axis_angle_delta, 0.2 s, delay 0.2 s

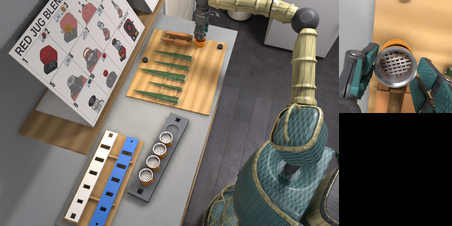R 777 -523 959, -2 0 -100, -21 98 0, 56. Base. Camera 145 605 2223, 31 -41 -86, -80 -60 0

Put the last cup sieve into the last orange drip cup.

position: 0.1 0.1 -2.4; gripper: 5.2
base: 0.0 0.0 0.0
